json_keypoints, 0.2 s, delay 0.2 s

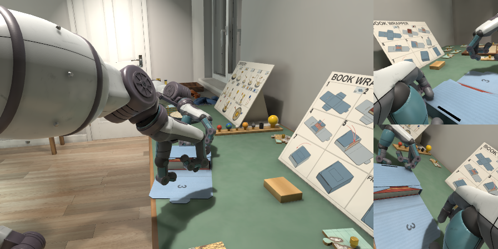R 739 -124 858, 6 5 -100, 83 55 8, 26, tips 24 26 133, 25 90 135, 9 55 93. L 774 133 827, -7 -52 -85, -78 56 -28, 26, tips 24 -26 133, 25 -90 135, 8 -54 93. Base. Camera 749 -667 1145, 0 96 -28, 100 -1 -3
{"right": {"points": [732.1, -129.6, 977.3, 720.1, -136.6, 855.9, 758.7, -111.0, 859.5], "thumb": [24.4, 25.7, 132.9], "index": [24.7, 90.4, 134.7], "middle": [8.6, 54.5, 92.6]}, "left": {"points": [782.5, 194.9, 929.8, 756.3, 145.9, 820.9, 792.5, 120.0, 833.8], "thumb": [23.8, -25.6, 133.2], "index": [24.8, -90.2, 134.5], "middle": [8.4, -54.4, 93.3]}, "base": [0.0, 0.0, 0.000]}

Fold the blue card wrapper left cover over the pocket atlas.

{"right": {"points": [729.3, -150.3, 935.9, 723.1, -163.7, 814.6, 759.6, -134.9, 818.5], "thumb": [24.0, 25.2, 132.8], "index": [24.5, 90.2, 134.6], "middle": [8.7, 54.2, 93.4]}, "left": {"points": [787.0, 191.9, 917.3, 756.2, 145.5, 808.1, 795.7, 117.2, 820.5], "thumb": [23.9, -25.6, 133.1], "index": [22.2, -98.0, 139.2], "middle": [8.4, -54.2, 93.8]}, "base": [0.0, 0.1, 0.000]}
